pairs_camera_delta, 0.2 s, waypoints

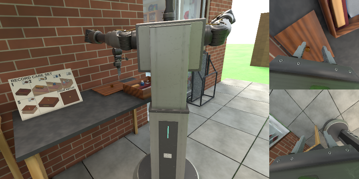R 547 -210 1350, 7 94 35, 22 33 -92, 62. L -146 -153 1401, 7 94 34, 0 34 -94, 56. Base. Camera 491, -7 -94 -35

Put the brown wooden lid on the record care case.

R: position x=+1 y=+0 z=+0 | L: position x=-23 y=+0 z=+6 rotation rx=+1.4 ry=+18.7 rz=+7.1 | base forward=+0 left=+0 turn_left=+0.0
